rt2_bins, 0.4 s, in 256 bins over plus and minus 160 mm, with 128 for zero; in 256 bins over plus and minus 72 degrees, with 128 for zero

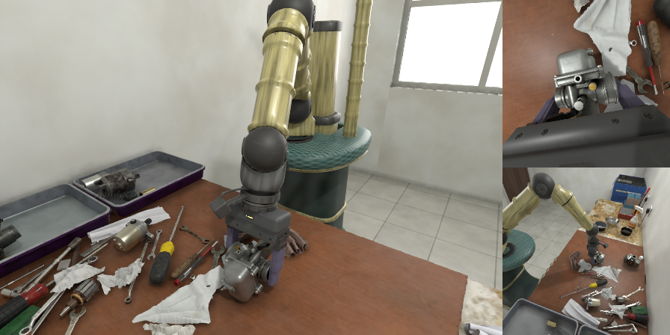R 588 225 41, 21 0 -98, 0 -100 0, 88. Camera 924 500 437, -71 -57 -41, -61 79 -3

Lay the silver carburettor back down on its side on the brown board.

0 128 128 124 128 128 128 93
